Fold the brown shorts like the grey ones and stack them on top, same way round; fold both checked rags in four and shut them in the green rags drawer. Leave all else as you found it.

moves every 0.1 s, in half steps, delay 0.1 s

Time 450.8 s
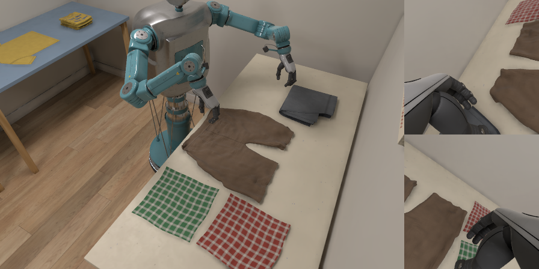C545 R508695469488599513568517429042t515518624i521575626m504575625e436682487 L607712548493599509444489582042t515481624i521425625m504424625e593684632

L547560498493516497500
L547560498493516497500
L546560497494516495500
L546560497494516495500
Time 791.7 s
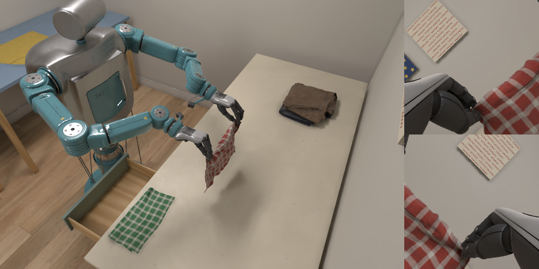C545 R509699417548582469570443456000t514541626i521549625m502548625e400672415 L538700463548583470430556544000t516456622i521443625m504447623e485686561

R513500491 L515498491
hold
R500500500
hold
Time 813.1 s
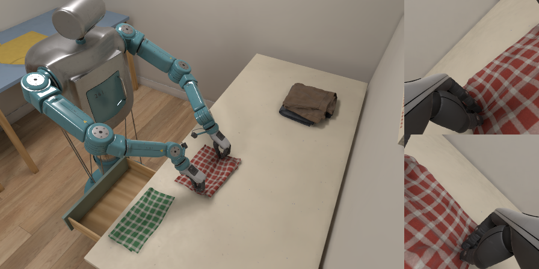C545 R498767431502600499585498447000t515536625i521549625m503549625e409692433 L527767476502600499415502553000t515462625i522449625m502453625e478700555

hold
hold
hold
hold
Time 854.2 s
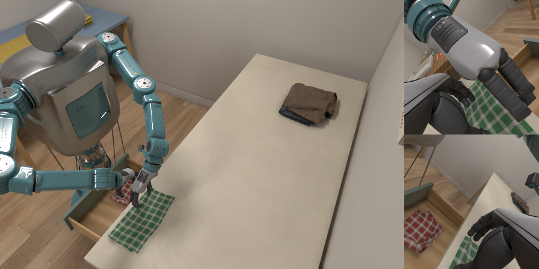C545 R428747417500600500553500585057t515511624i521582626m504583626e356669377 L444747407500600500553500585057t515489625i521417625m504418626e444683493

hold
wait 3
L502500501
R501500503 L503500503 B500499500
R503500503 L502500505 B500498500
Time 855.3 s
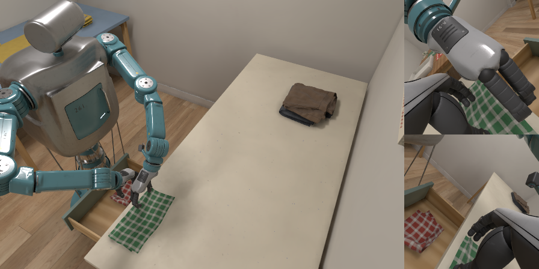C545 R428747417500600500553500585057t515511624i521582626m504583626e356669376 L444747407500600500553500585057t515489625i521417625m504418626e446683494

R508500512 L508500512 B500493500
R509500515 L509500515 B500492500
R510500516 L512500517 B500491500
R511500518 L512500517 B500490500
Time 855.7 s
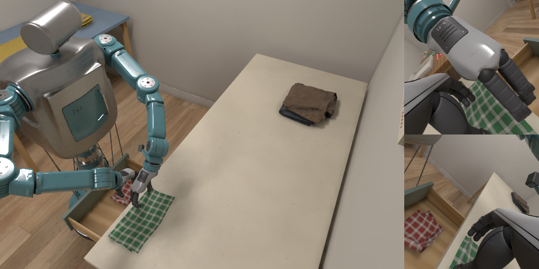C545 R428747417500600500553500585057t515511624i521582626m504583626e357669374 L444747407500600499553500585057t515489625i521417625m504418626e448683495

R511500518 L511500518 B500489500
R512500521 L512500521 B500488500
R514500522e521494507 L513500524 B500487500
R516500523e523492508 L513500524 B500487500
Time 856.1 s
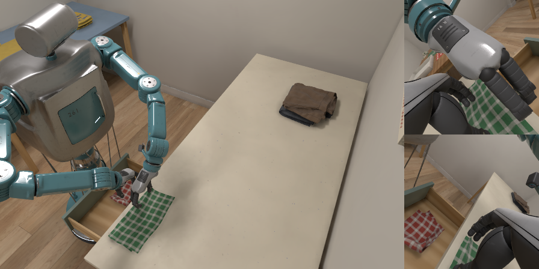C545 R428747417500600500553500585057t515511624i521582626m504583626e358669371 L444747407500600499553500585057t515489625i521417625m504418626e450683495

R516498523e520496509 L515500525 B500486500
R515500525e522498510 L517502525 B500486500
R516500527e524498511 L517502525 B500485500
R516502527e524498511 L516502527 B500485500
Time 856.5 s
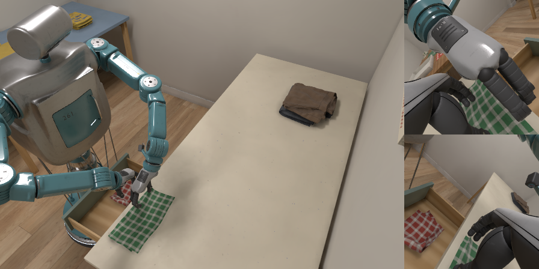C545 R428747417500600500553500585057t515511624i521582626m504583626e359668368 L444747407500600499553500585057t515489625i521417625m504418626e450682495

R518500528e524498511 L518498528 B500484500
R518500528e525498512 L518500528 B500484500
R518500528e525498514 L518500528 B500484500
R518498528e524498515 L518500528 B501483500
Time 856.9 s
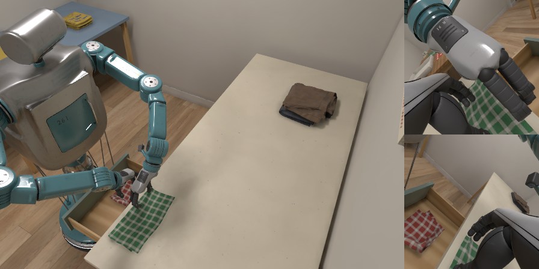C545 R428747417500600500553500585057t515511624i521582626m504583626e361668365 L444747407500600499553500585057t515489625i521417625m504418626e451682495

R517498530e524498515 L517500530 B501483501
R518502528e526498516 L518502528 B500483501
R520502529e526498516 L520500529 B500484500
R519498531e527498519 L517498530 B500484500
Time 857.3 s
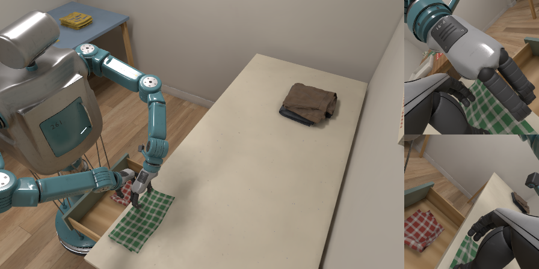C545 R428747417500600500553500585057t515511624i521582626m504583626e363668361 L444747407500600499553500585057t515489625i521417625m504418626e450682494

R518500528e523498517 L517500530 B500484500
R518500528 L518500528 B500484500
R516500527 L516500527 B500484500
R517500525 L519500526 B500484500
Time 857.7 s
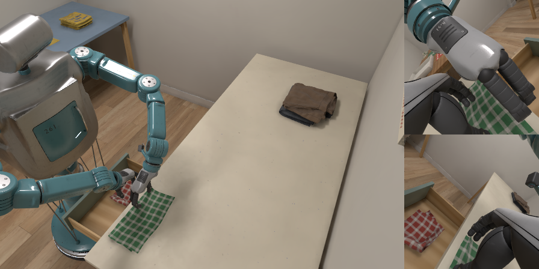C545 R428747417500600500553500585057t515511624i521582626m504583626e364668360 L444747407500600499553500585057t515489625i521417625m504418626e449682494

R517500525 L517500525 B500485500
R516500527 L515500525 B500486500
R515500525 L515500525 B500486500
R514500522 L513500524 B500487500
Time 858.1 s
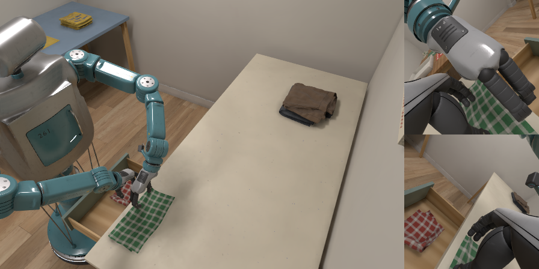C545 R428747417500600500553500585057t515511624i521582626m504583626e365668358 L444747407500600499553500585057t515489625i521417625m504418626e447681494

R512500521 L514500522 B500488500
R514500522 L512500521 B500488500
R513500519e515496516 L513500519 B500489500
R509500518e515494516 L510500516 B500490500
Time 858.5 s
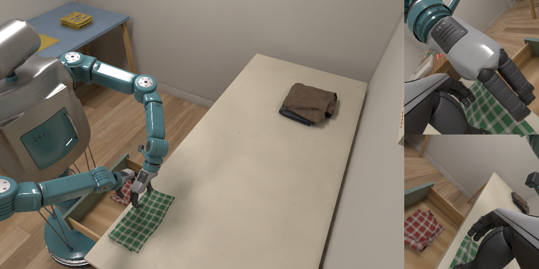C545 R428747417500600500553500585057t515511624i521582626m504583626e365668356 L444747407500600499553500585057t515489625i521417625m504418626e445681493

R510500516 L510500516 B500491500
R510500516 L509500515 B500492500
R508500512 L508500512 B500493500
R507500510 L508500512 B500493500
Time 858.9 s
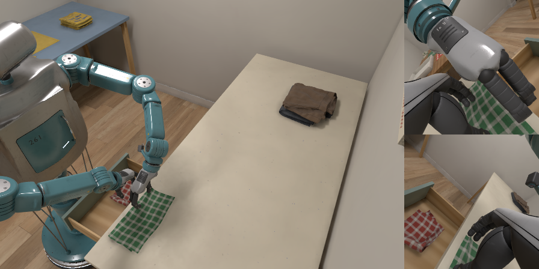C545 R428747417500600500553500585057t515511624i521582626m504583626e366668356 L444747407500600499553500585057t515489625i521417625m504418626e443681493

R505500509 L507500510 B500494500
R504500506 L504500506 B500496500
R504500506 L504500506 B500497500
hold
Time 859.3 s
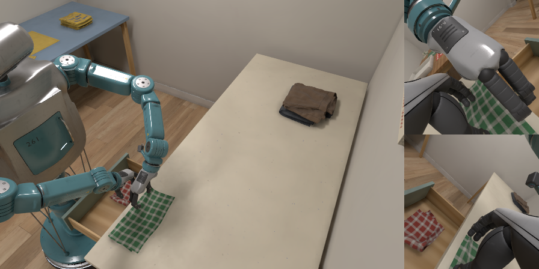C545 R428747416500600500553500585057t515511624i521582626m504583626e366668356 L444747407500600500553500585057t515489625i521417625m504418626e443681492

R501500503
hold
hold
hold
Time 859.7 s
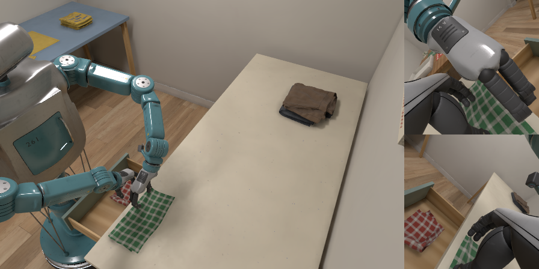C545 R428747417500600500553500585057t515511624i521582626m504583626e366668356 L444747407500600500553500585057t515489625i521417625m504418626e443681493

R501504494 L503504495
R503510488500498500500 L505510489500498500500
R505518480 L508518482500496500500
R507522475501496498500 L514522475500496500500
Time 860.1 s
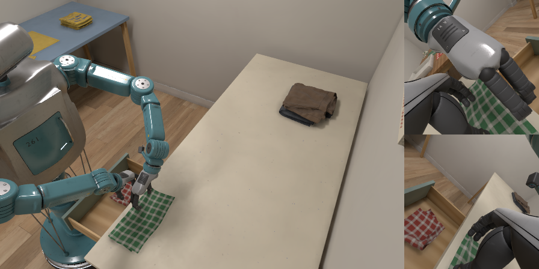C545 R429749414500600500552500585057t515511624i521582626m504583626e365671355 L445749405500600500552500586057t515489625i521417625m504418626e442683490

R506524472 L516524474499496502500
R506524472503496499500 L514524474499496502500
R507524475 L514524474498496499500
R507524475500496500500 L514522474498494499500
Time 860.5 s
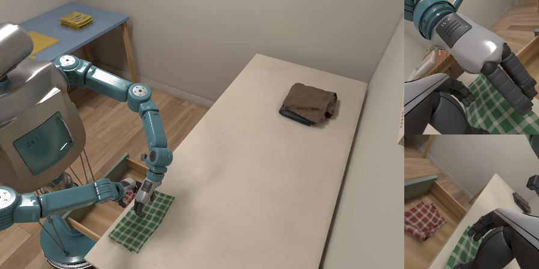C545 R430754409500600501550499587057t515511624i521582626m504583626e363678354 L448754399499600499549501587057t515489625i521417625m504418626e439686482

R506524472500496500500 L514524475
R507522475 L514524475500496500500
R506526478501498498500 L512528479500496500500
R505530485 L507530485
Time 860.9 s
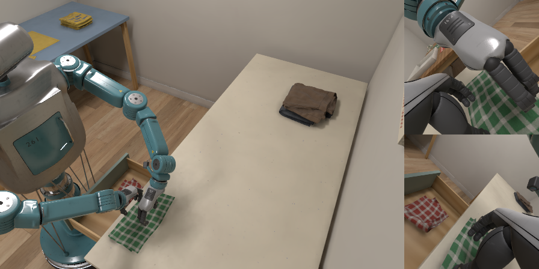C545 R431759403501600502548498588057t515511624i521582626m504583626e362684355 L451759394499600499546502589057t515489625i521417625m504418626e434690474

R502534492 L503534493
R501534498 L503534499
R500530500 L502530501
R500522500 L500522500
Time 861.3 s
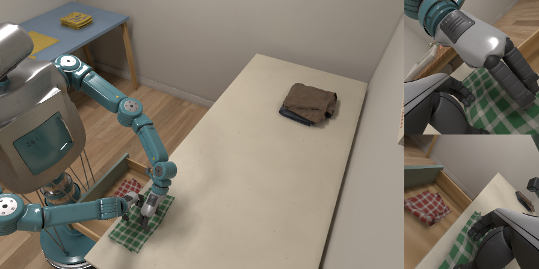C545 R432765402501600502548498588057t515511624i521582626m504583626e361688356 L451765393499600499546502589057t515489625i521417625m504418626e431693470

R500512500e504502506 L498512499
hold
hold
Lt501500499
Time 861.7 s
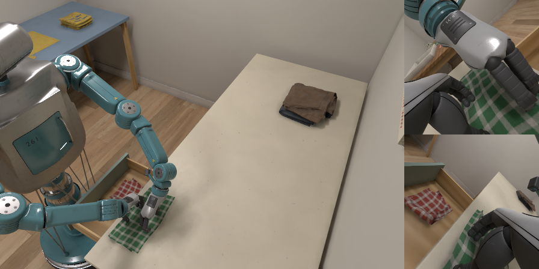C545 R432767402501600501548498588057t515511624i521582626m504583626e362689358 L451767393499600499546501589057t515490625i521417625m504418626e429694468

Rt500503500i500498500m500497500 Lt501496500i500503500m500503500
R500504500t500505500i500496500m500495500 Lt501494500i500505500m500505500
Rm500495500 Li500505500m500505500
Rt500505500i500495500m500495500 L502506501i500505500m500505500
Rt500505500i500494500m500495500 Lt500496500i500505500m500506500
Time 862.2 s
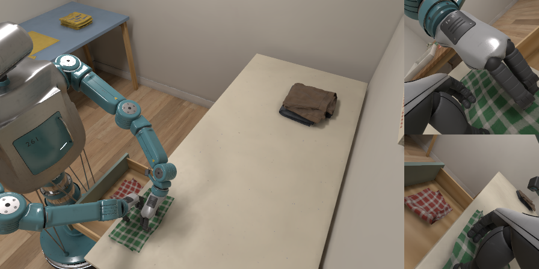C545 R432767402501600501548498588051t515513624i521579626m504578626e362689358 L451767393499600499546501589050t515487625i521422625m504422626e429694468

Ri500494500m500495500 Lt500496500i500505500
Rt500505500i500493500m500494500 Lt500495500i500505500m500506500
Ri500493500m500494500 Li500505500m500506500
Rt500505500i500493500m500494500 Lt500495500i500505500m500506500
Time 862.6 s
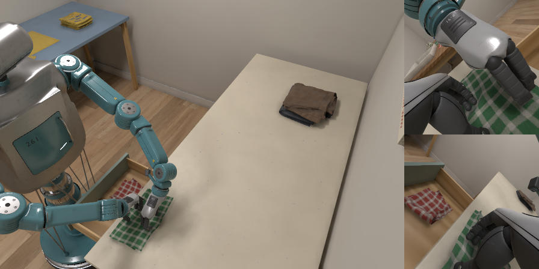C545 R432767402501600501548498588042t515515624i521571626m504572626e362689358 L452767393499600499546501589043t515485625i521427625m504429626e429694468

Rt500505500i500493500m500494500 Lt500494500i500505500m500506500
Rt500505500i500493500m500494500 Li500505500m500506500
Rt500506500i500493500m500494500 Lt500494500i500505500m500506500
Rt500506500i500492500m500494500 Lt500494500i500505500m500506500
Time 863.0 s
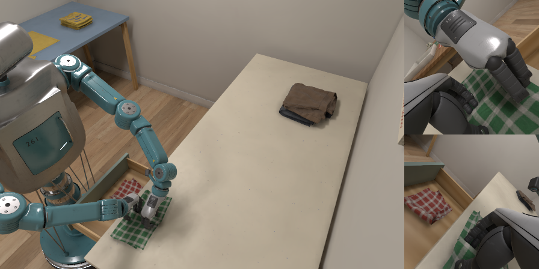C545 R432767402501600501548498588029t515519625i521562626m504564626e362689358 L452767393499600499546501589032t515482625i521434625m504437626e429694468

Rt500506500i500492499m500494500 Lt500493500i500505500m500506500
Rt500506500i500492499m500494500 L499506502t500493500i500505500m500506500
Rt500507499i500492499m500494499 Lt500492500i500505500m500506500
Rt500507500m500494500 Lt501492500i500506500m500506500
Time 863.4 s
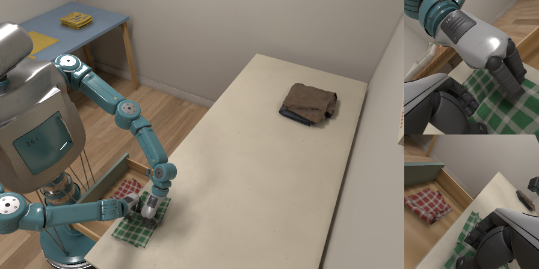C545 R432767402501600501548498588016t515524625i521553626m504557626e362689358 L452767393499600499546501589020t514477625i521439626m504444626e429694468

Rt500507500i500494499m500494500 Lt501492500i500506500m500506500
Rt500506500i500495499m500495500 Lt501492499i500506499m500506499
Rt500508500m500494500 Lt500491499i500506499m500506499
Rt500504499i500499499m500496499 Lt500492499i500506499
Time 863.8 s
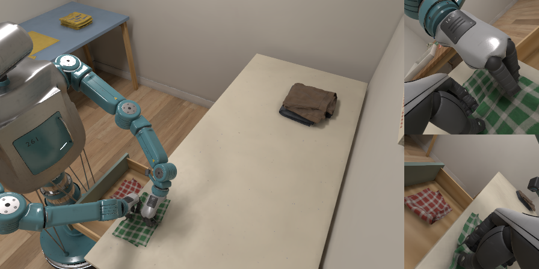C545 R432767402501600501548498588007t515528625i521549625m504551626e362689358 L452767393499600499546501589005t515469625i521446625m504451625e429694468

Rt501516496i499492497m500495497 Lt500493500i500504500
Rt503528490i498484492m501491494 Lt501498500i500504500
Rt504535486i497478489m501489494 Li500505499
Lt501491498m500503499
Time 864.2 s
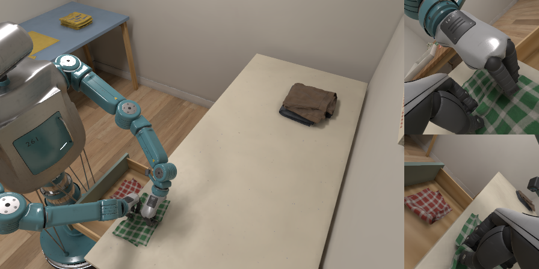C545 R432767402501600501548498588002t514532625i521548625m505549625e362689358 L452767393499600499546502589002t515467625i521449626m504452626e429694468

Lt502479493i499511495m500506497
Lt504468487i498516491m501510494
Rt505534485m500488493 Lt504465484i497519490m501512493
hold
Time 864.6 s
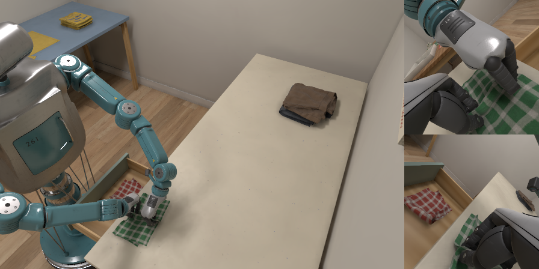C545 R432767402501600501548498588001t514532625i521547625m505550626e362689358 L451767393499600499546502589000t515465625i521450625m503453625e429694468

Lm502511494
Rm502487493
hold
hold
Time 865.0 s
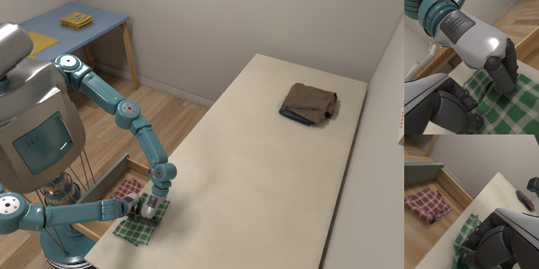C545 R432767402501600501548498588001t514532625i521547625m505549626e362689358 L451767393499600499546502589000t516464625i522450625m504453626e429694468

hold
hold
R497498501 L500496500
R497486503 L499486502
R497472503 L499472502
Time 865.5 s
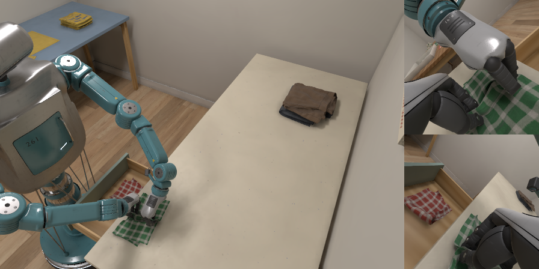C545 R432766403501600502548498588001t514532625i521547625m506549626e362688357 L451766393499600499546502589000t516464625i522450625m504454625e430693469

R497460501 L497460501
R497456501500502500500 L497456501500502500500
R497456503 L496456500
R495458502499504502500e499462484 L494458499500504500500
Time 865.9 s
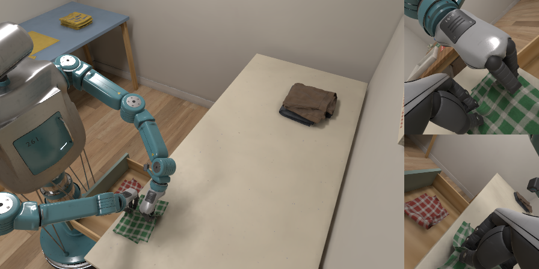C545 R431757403501600501548498588001t514532625i521547625m506549626e361682353 L451757393499600499547502588000t516464625i522450625m504454625e435688474

R493456501499504502500e499458484 L492458498500506500500
R490458502499504502500e496460485 L489458495500506500500
R488458501500504500500e493464486 L487458494503506499500
R487460500500504500500 L485458495503506499500
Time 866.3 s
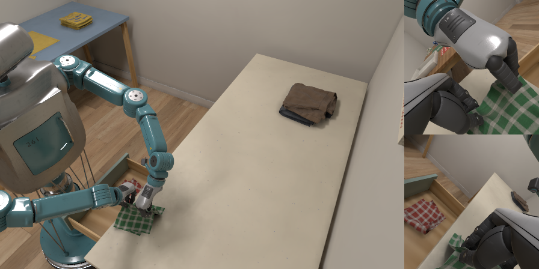C545 R429748403501600501551499586001t514532625i521547625m506549626e360673350 L449748392500600499550501586000t516464625i522450625m504454625e437683475

R485462500499504502500 L481460493500506500500
R481464498499504502500 L479464493500504500500
R478466496 L475468493
R472470494 L470470493
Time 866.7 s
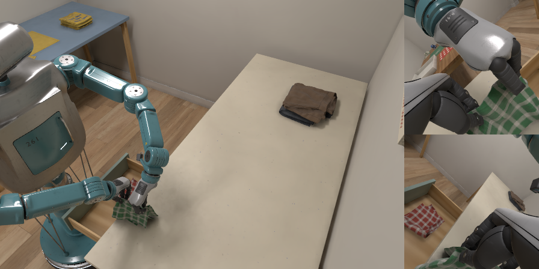C545 R426741403500600500553500585001t514532625i521547625m506549626e358668348 L445741391500600500553500585000t516464625i522450625m504454625e438680476

R468472494 L468472494
R466472493 L468472494
R468472494e479468484 L468474492
R474478495 L473478492
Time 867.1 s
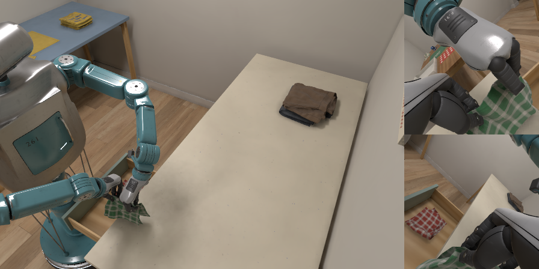C545 R419735401501600500553500585001t514532625i521547625m506549626e353662343 L438735390500600500553500585000t516464625i522450625m504454625e440676477

R480486495 L480484495
R490494498
L497498501
R500500500
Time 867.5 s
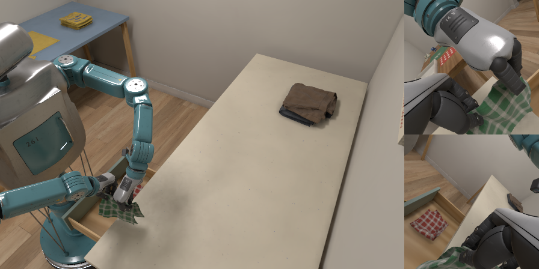C545 R416732401500600500553500585001t514532625i521547625m506549626e350658341 L434732389500600500553500585000t516464625i522450625m504454625e440674477

L500500500
hold
hold
hold
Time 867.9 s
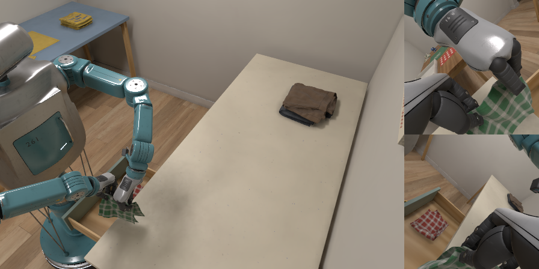C545 R416732401500600500553500585001t514532625i521547625m506549626e350658341 L434732389500600500553500585000t516464625i522450625m504454625e440674477

hold
hold
hold
hold
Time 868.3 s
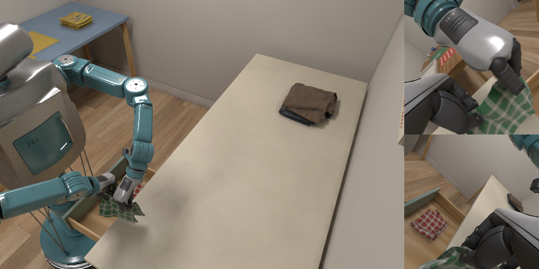C545 R416732401500600500553500585001t514532625i521547625m506549626e350658341 L434732389500600500553500585000t516464625i522450625m504454625e440674477

hold
hold
hold
hold
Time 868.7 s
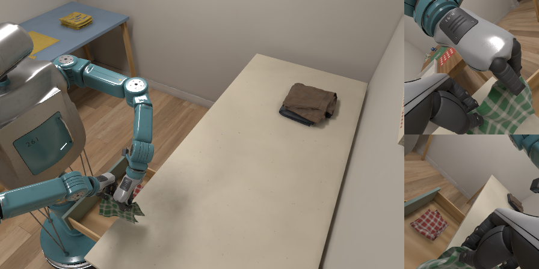C545 R416732401500600500553500585001t514532625i521547625m506549626e350658341 L434732389500600500553500585000t516464625i522450625m504454625e440674477

hold
hold
hold
hold
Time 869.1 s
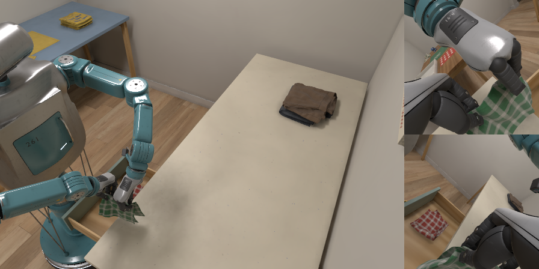C545 R416732401500600500553500585001t514532625i521547625m506549626e350658341 L434732389500600500553500585000t516464625i522450625m504454625e440674477

R498498499
R493496497501500503500 L493500497501500503500
R483494494504500506500 L481498493505500504500
R469492490505500509500 L469498490507500508500
R462488487507500510500 L462498487507500510500
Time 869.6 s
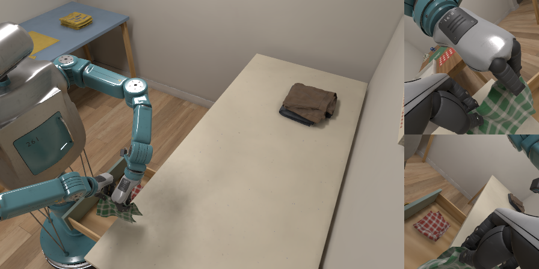C545 R413731400497600502553500585001t514532625i521547625m506549626e349659340 L432732388498600502553500585000t516464625i522450625m504454625e440674476

R458488485508500510500 L458498485506500511500
R458488485508500512500 L458498485508500512500
R459488483508500512500 L458498485508500512500
R458488485508500512500 L458498485508500512500
